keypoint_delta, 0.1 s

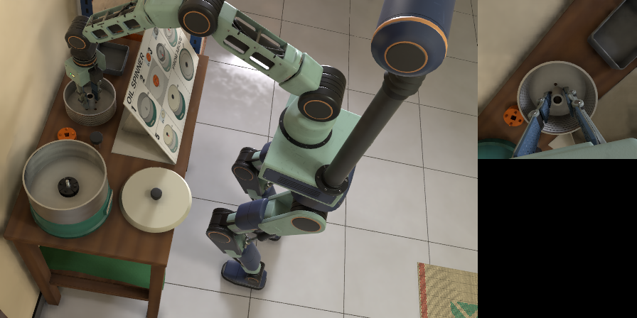R -226 1331 941, 0 100 0, 63 0 78, 32. Base. Camera 1375, 15 86 50, 99 -17 0

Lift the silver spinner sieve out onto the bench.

R500500500497501496504500504 B500500500
